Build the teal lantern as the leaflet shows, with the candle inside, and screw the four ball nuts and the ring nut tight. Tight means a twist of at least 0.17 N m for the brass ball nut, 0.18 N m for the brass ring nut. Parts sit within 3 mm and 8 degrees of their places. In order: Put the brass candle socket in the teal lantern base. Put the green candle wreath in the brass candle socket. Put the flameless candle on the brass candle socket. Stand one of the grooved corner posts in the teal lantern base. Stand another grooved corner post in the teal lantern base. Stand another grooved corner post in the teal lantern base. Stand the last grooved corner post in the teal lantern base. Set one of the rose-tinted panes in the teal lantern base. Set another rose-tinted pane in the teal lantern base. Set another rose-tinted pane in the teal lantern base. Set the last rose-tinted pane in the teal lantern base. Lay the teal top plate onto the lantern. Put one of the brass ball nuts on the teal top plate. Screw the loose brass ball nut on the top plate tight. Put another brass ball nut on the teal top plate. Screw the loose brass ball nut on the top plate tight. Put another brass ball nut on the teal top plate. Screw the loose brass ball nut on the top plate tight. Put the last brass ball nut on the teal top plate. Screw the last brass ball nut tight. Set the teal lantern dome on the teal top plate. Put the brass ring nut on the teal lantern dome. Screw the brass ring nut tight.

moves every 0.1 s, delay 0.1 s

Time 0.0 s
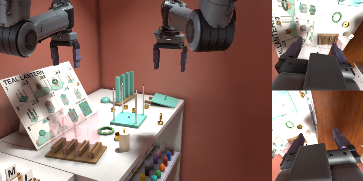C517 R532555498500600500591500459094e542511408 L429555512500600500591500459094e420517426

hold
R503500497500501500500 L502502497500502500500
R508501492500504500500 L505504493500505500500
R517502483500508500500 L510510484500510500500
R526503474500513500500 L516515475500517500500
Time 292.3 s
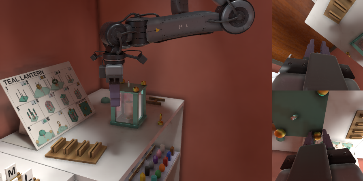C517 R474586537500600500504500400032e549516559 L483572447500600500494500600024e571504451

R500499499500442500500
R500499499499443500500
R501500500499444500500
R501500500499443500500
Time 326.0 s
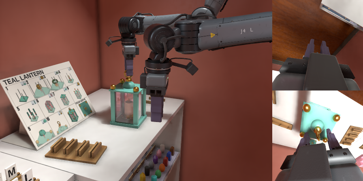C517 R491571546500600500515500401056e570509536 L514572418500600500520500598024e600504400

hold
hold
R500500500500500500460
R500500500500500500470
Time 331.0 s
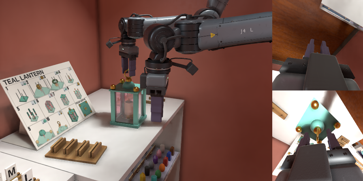C517 R491572546501600500559500419056e571510528 L514572418500600500520500598024e600504400

R500499500499444501500
R501500500500443501500
R500500500500444500500
R500500501500444500500
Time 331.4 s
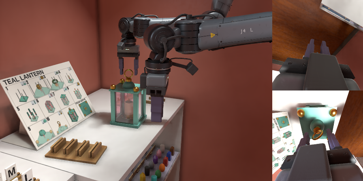C517 R492572546501600501600499494056e577513529 L514572418500600500520500598024e600504400

R500500501500444501500
R500500500499444500500
R500500499499443500500
R499499500500443500500
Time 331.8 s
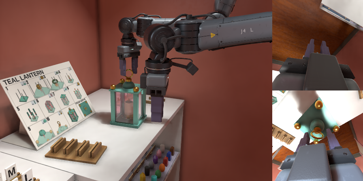C517 R491571546500600500568499573056e580514529 L514572418500600500520500598024e600504400

R500500500500444500500
R500500501500444500500
R500500500500444500500
R500500500499444500500
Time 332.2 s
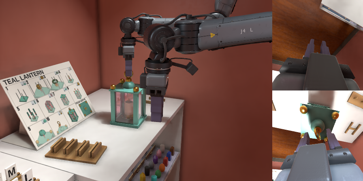C517 R491571546500600501487499599056e580514529 L514572418500600500520500598024e600504400

R499500500499444500500
R500500500500443500500
R500500500500443500500
R500500500500444500500e488495506
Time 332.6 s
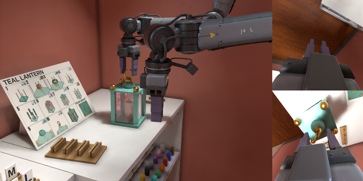C517 R491571546500600500415500553056e578513530 L514572418500600500520500598024e600504400

R500500500500444500500
R500500500500444500500
R500500500499444500500
R500500500499443500500e490494508
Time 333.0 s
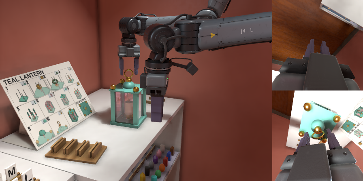C517 R491571546499600500405499469056e573511534 L514572418500600500520500598024e600504400

R500500500500443500500e496497503
R500500499500444499500e498499500
R500500500500444499500e499500499
R500500500500447500500e500500500
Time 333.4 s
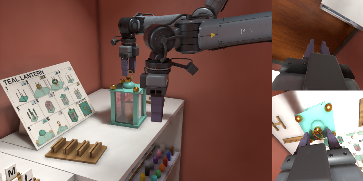C517 R491571546500600500464500407056e570509536 L514572418500600500520500598024e600504400

R501500500500461500500e501501500
R500500500500477500500
R500500500500490500500
hold
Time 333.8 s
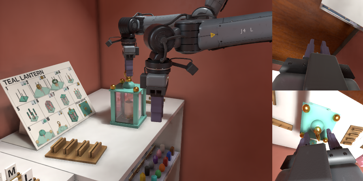C517 R491571546500600500514500401056e570509536 L514572418500600500520500598024e600504400

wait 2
R500500500500500500460
R500500500500500500460
R500500500500500500460
hold
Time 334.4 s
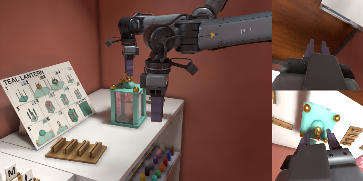C517 R491571546501600500515500401055e570509536 L514572418500600500520500598024e600504400

R500500500500500500460
hold
hold
hold
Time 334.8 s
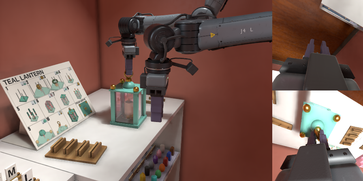C517 R491571546501600500515500401016e570509536 L514572418500600500520500598024e600504400

hold
hold
hold
hold
R500501500500525500500
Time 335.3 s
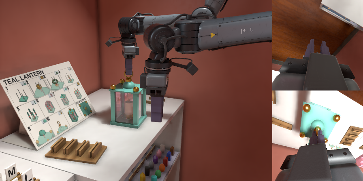C517 R491571546500600500515500401005e570509536 L514572418500600500520500598024e600504400

R500501500500549500500
R500501500500556500500
R500501500500557500500
R500501501500558500500
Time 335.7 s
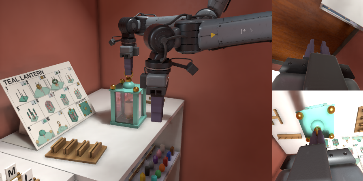C517 R491571546500600500458500409005e573511533 L514572418500600500520500598024e600504400

R500501501500558500500
R500501501500558500500
R500501501500557500500
R500501501500557500500
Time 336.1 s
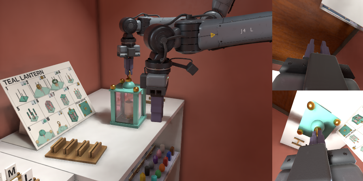C517 R491571546500600500403500475005e578513530 L514572418500600500520500598024e600504400

R501501501500558500500
R501501501500558500500
R501501501500556500500
R501501501500556500500
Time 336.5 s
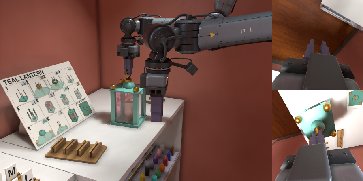C517 R491571546500600500414500550005e580514529 L514572418500600500520500598024e600504400

R501501501500557500500
R501501500500557500500
R501501500500556500500
R501501500500556500500
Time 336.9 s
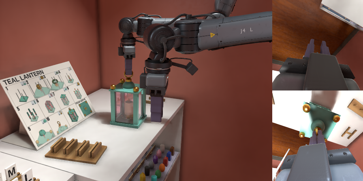C517 R491571546500600500484499599005e580514529 L514572418500600500520500598024e600504400

R501501500500557500500e489497498
R501502500499556500500
R501502499499556500500
R501502499500556499500
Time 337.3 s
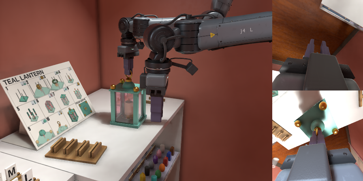C517 R491571546500600500574500568005e576512528 L514572418500600500520500598024e600504400

R501502499500557499500
R501502499499557500500
R501502499499556500500e488495494
R500502499499556499500e494498497
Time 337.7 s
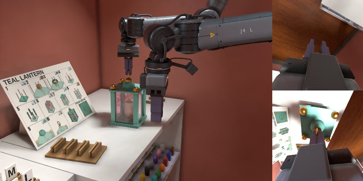C517 R491571546500600501600500497005e570510527 L514572418500600500520500598024e600504400

R500502499499556500500e498499498
R500502499500557500500e500500497
R500502499500554500540e500500497
R500502499500539500540e500500498
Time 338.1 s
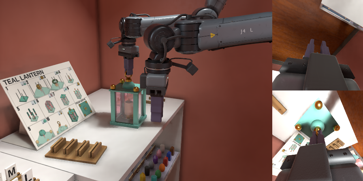C517 R491572546500600500553500415005e568509526 L514572418500600500520500598024e600504400

R500502499500522500540
R500502499500509500540
R500502500500502500540
R499500500500499500538
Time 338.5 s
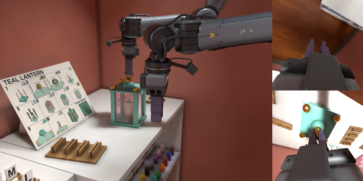C517 R491572546500600500515500401011e568509526 L514572418500600500520500598024e600504400

R499499500500499500500
hold
hold
hold
